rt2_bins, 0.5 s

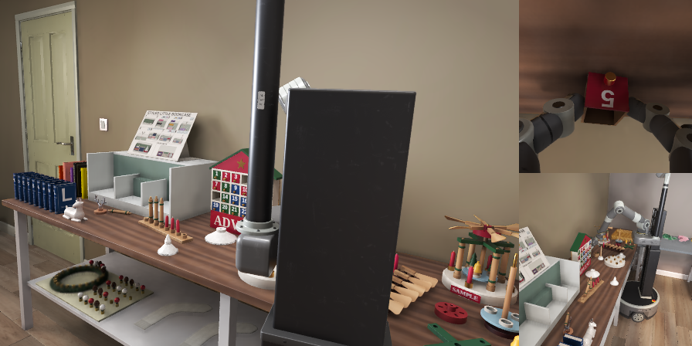R 668 -47 40, 55 -18 -82, 31 95 0, 37, tips 0 -32 176, 30 97 175, 0 28 178, -30 95 175. Base. Camera -684 -17 517, 95 27 -16, 28 -96 5

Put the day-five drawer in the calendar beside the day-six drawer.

0 128 129 148 128 128 128 218 128 128 128 128 128 128 128 128 128 128 128 128 128 128 128
